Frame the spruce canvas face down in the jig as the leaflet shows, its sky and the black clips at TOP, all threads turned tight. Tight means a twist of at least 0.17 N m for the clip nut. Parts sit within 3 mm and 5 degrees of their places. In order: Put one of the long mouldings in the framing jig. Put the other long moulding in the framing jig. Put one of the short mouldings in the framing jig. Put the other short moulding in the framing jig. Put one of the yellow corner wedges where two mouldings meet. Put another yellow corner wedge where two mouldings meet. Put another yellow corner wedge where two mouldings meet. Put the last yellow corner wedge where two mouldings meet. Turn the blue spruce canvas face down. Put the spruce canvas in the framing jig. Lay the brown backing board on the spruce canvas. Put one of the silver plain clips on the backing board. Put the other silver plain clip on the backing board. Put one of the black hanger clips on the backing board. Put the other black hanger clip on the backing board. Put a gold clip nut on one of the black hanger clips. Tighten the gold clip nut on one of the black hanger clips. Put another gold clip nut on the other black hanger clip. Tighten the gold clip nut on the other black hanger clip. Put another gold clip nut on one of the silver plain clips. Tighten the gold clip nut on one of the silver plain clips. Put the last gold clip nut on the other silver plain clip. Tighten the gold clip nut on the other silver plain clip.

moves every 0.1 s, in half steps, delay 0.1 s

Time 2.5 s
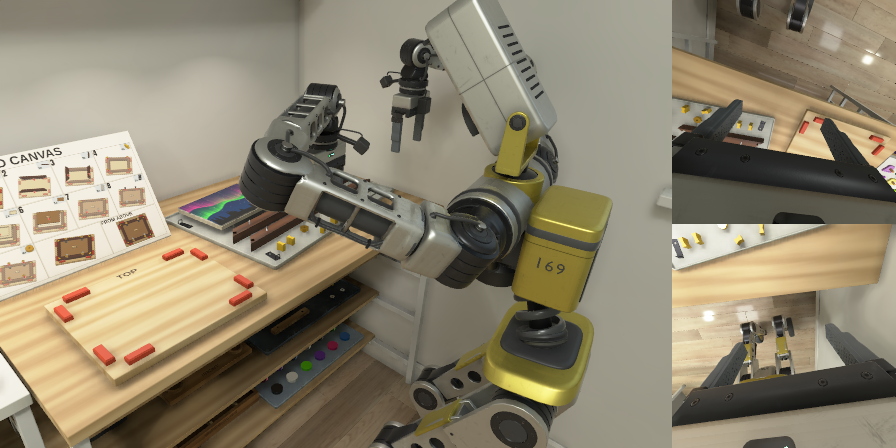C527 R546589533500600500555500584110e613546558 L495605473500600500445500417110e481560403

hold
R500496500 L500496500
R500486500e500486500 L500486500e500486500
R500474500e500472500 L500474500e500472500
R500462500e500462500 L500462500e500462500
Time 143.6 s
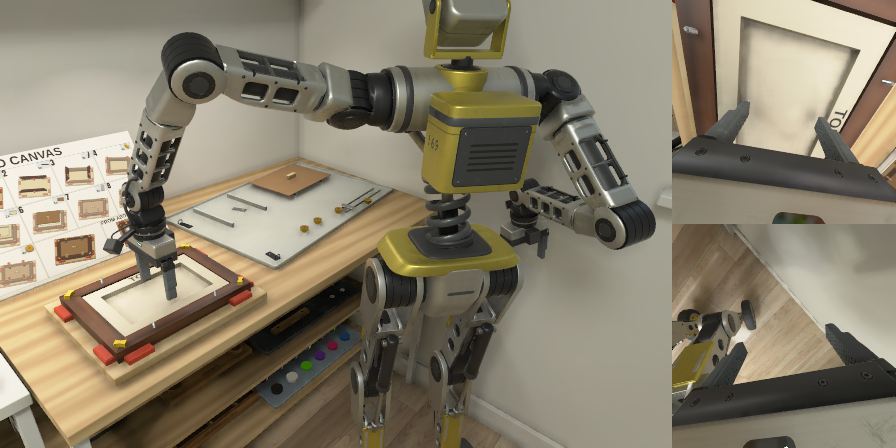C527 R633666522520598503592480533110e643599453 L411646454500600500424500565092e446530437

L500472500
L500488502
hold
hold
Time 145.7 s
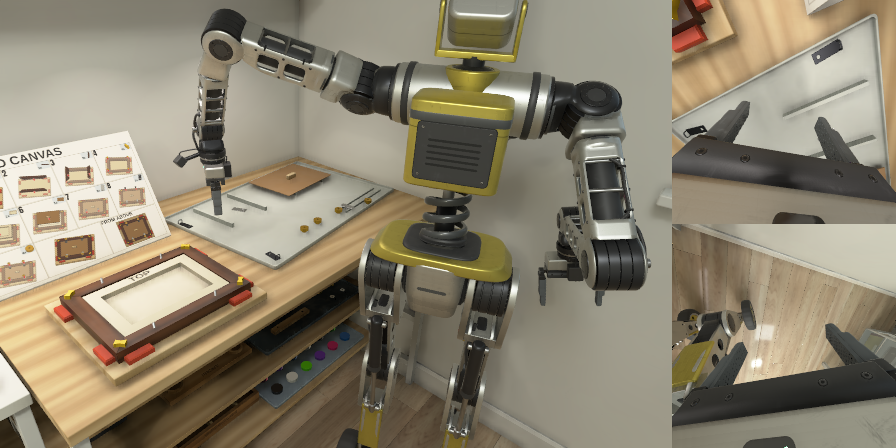C527 R646666477518598492595480477110e618598414 L423639542500600500472500596092e445526503

B500500465
R500500502 L498500498 B500500477
B500500490
L498500498
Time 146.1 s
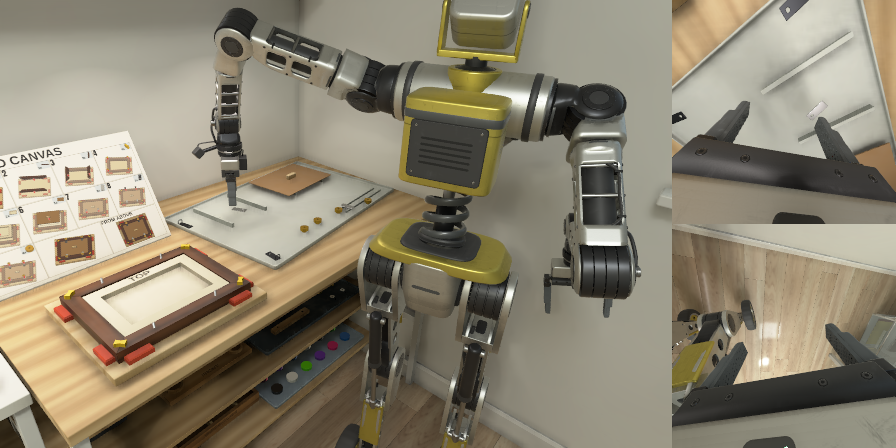C527 R646666469517598490593480468110e610598409 L430639555500600500481500598092e448526516

hold
hold
hold
L507500514500490500462
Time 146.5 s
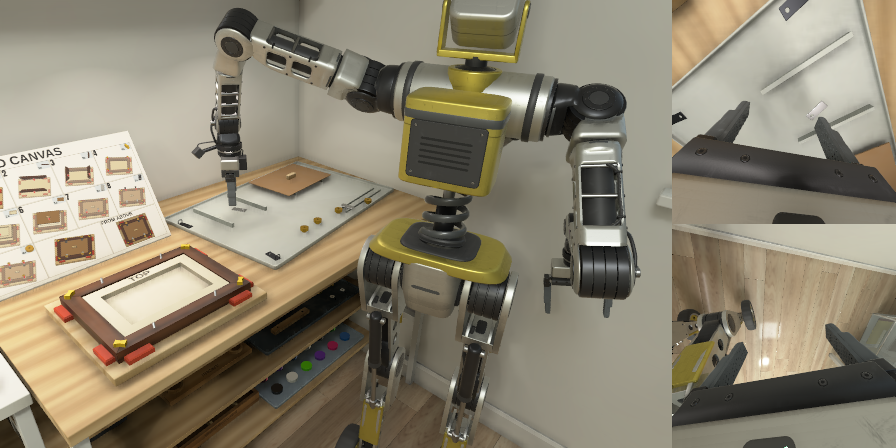C527 R646666469517598490593480468110e610598409 L430639555500600500481500598092e448526516

L514500529500476500500
L526500554500454500500
L534500578500434500500
L543500597500418500500
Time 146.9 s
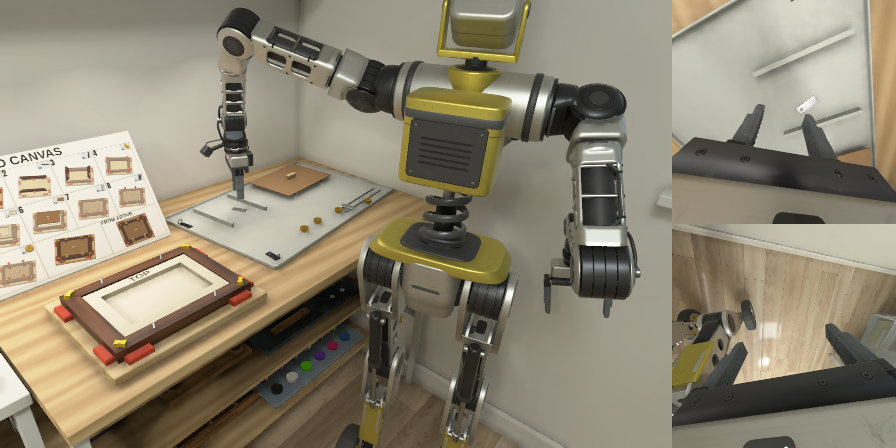C527 R646666469517598490593480468110e610598409 L433639563500600501457499590054e449526521

L548500607500410500500
L550498611500406500500
L552498611500404500500
L550498611500404500500
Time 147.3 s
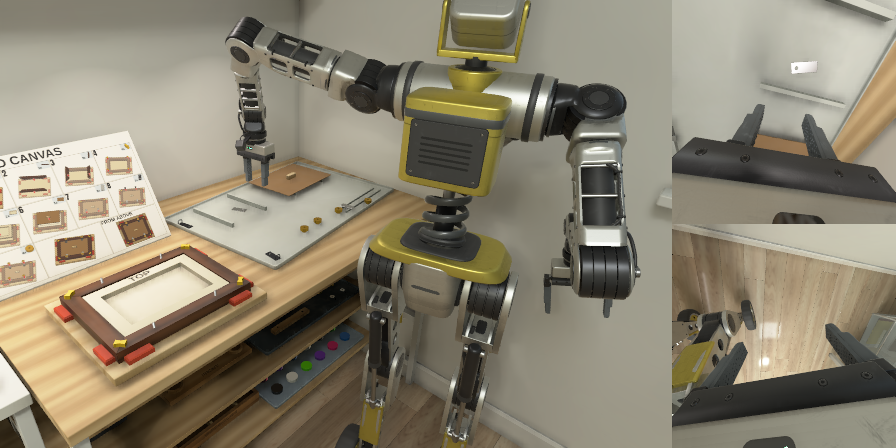C527 R646666469517598490593480468110e610598409 L445639589500600500407500537054e450534537

L550500613502404500500
L550500613502404500500
L550500611502404500500
L550498609500406500500
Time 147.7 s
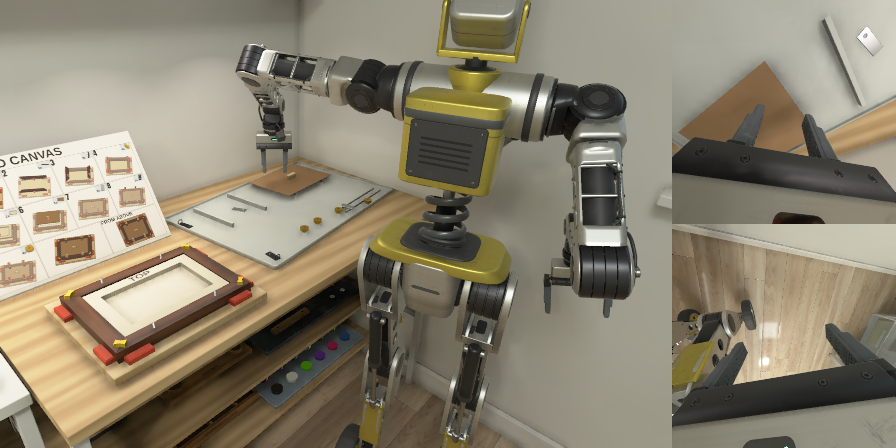C527 R646666469517598490593480468110e610598409 L454639610500600500403500477054e452547545

L547498603500412500500
L540502589502424500500
L531508572502440502500
L519512545502462502500
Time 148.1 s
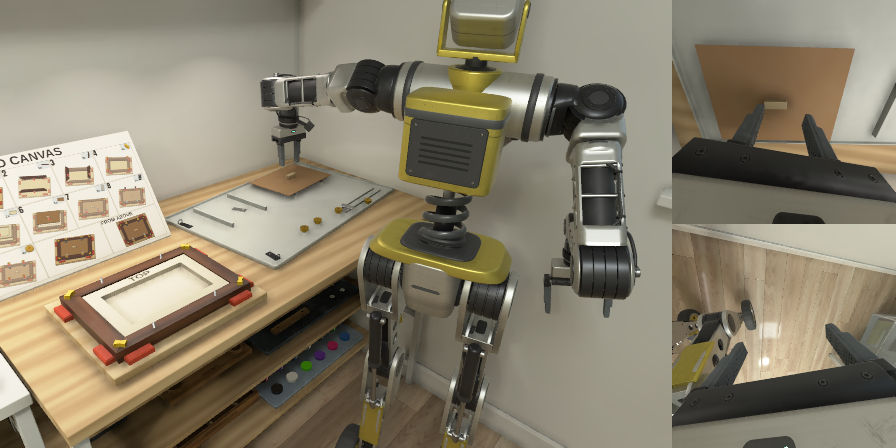C527 R646666469517598490593480468110e610598409 L464639632500600500437500423054e466568562

L510514523502482502500
L501510508
L500504502500500500500
hold
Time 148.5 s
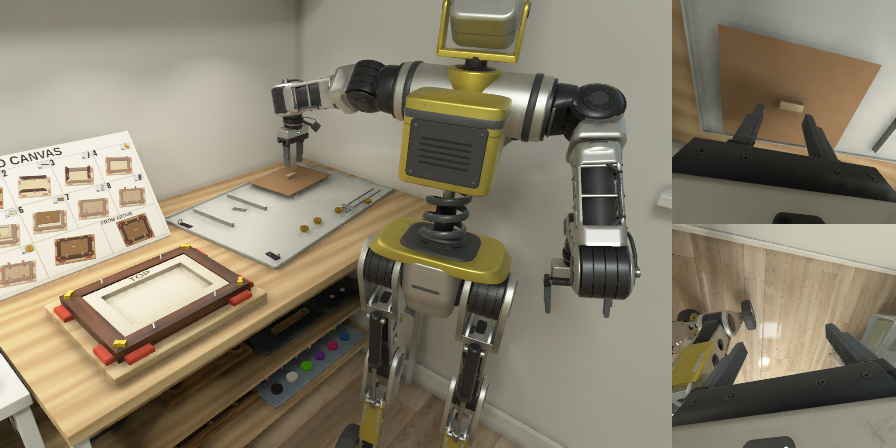C527 R646666469517598490593480468110e610598409 L465641634500600500443500418054e470570564

hold
hold
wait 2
L496506494500498500500
L491514491
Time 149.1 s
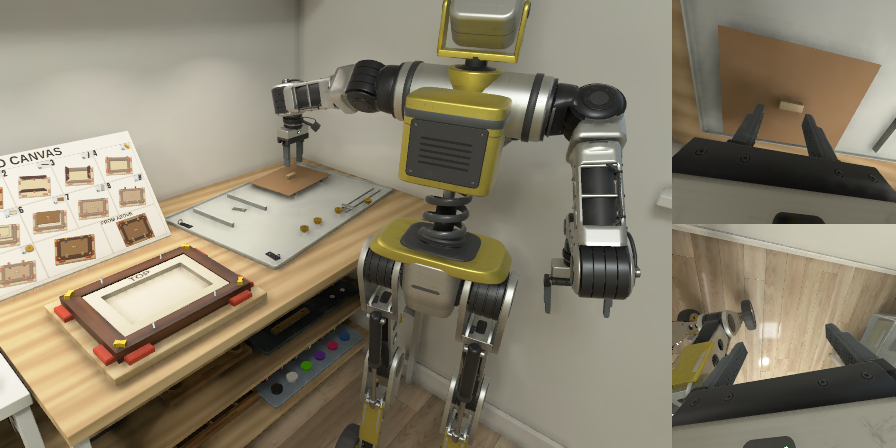C527 R646666469517598490593480468110e610598409 L465642634500600500444500417054e469570564

L489526489502496500500
L491534491
L496538494500498500500
L500536498
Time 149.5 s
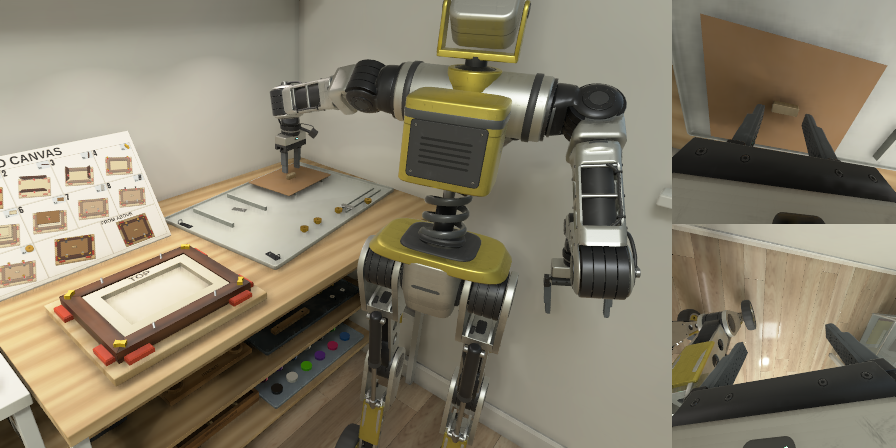C527 R646666469517598490593480468110e610598409 L464647632500600501445501416054e469571563

L500528498
L498518498
L500508500
hold
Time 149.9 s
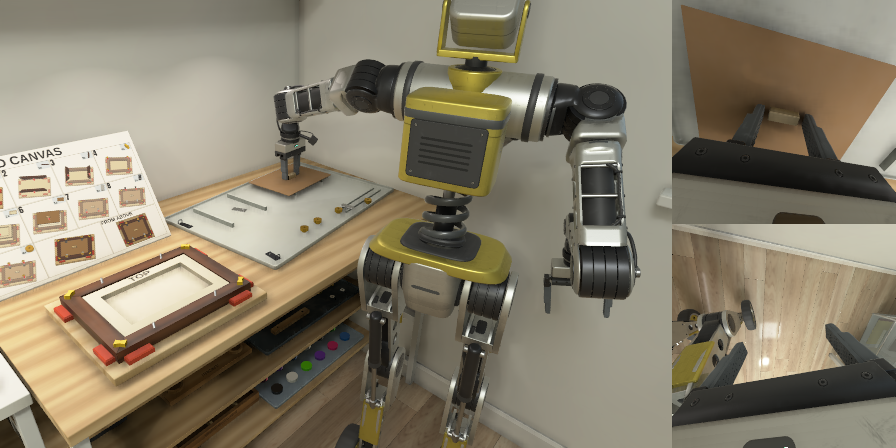C527 R646666469517598490593480468110e610598409 L463653632500600500445500416054e471574564

hold
L500500500500500500460
L500500500500500500460
L500500500500500500460
L500500500500500500490
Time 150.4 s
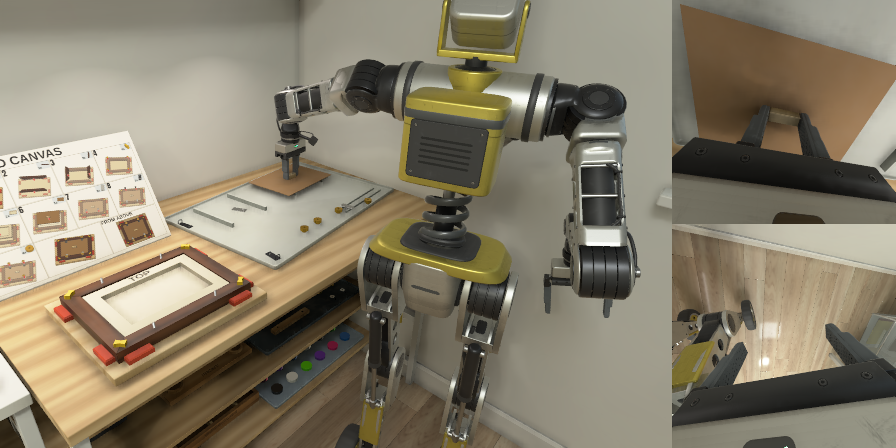C527 R646666469517598490593480468110e610598409 L464653632500600500445500416039e471575564

L500500500500500500490
L500500500500500500490
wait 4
L500486500
L500470500e486480495
L504448494e471464486
L511436483
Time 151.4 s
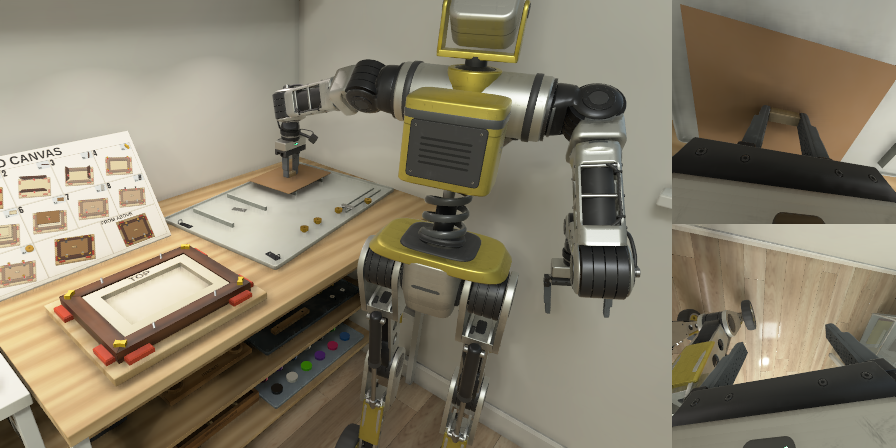C527 R646666469517598490593480468110e610598409 L464650632500600500445500416039e470573563

L527442458
L543460433
L554480414
L558494410
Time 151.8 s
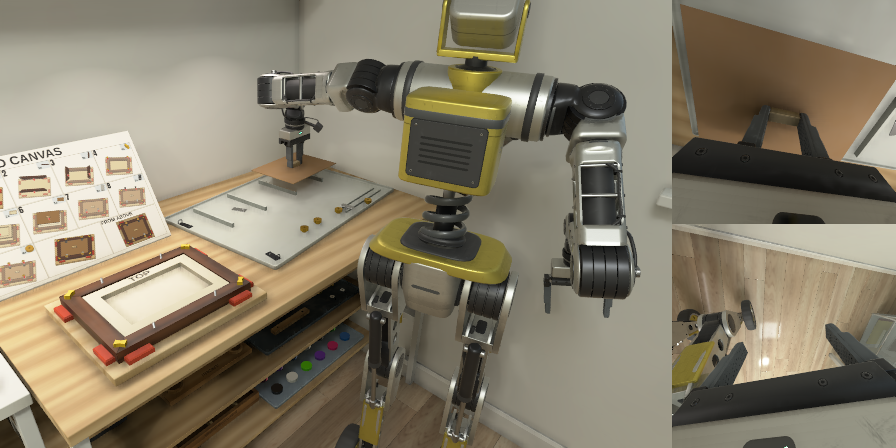C527 R646666469517598490593480468110e610598409 L469638624499600501445500416039e459562555

L552500418
L543500433
L529500456
L516500475
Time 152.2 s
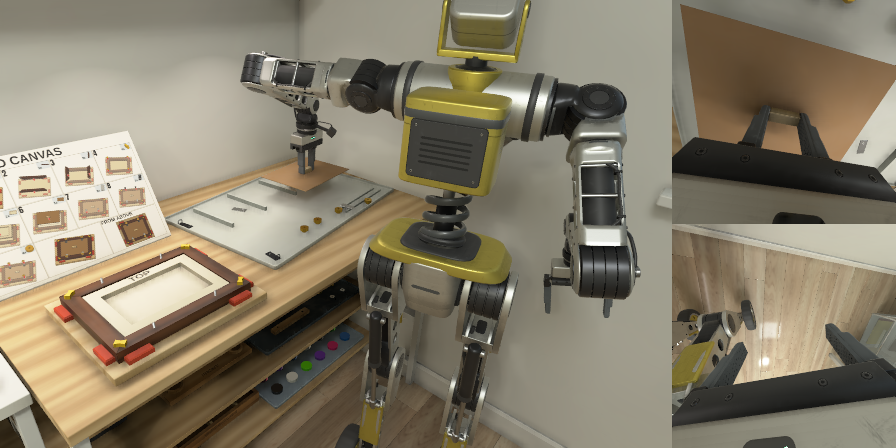C527 R646666469517598490593480468110e610598409 L480638607500600501445500416039e453550548

L507502487
hold
hold
L500498502
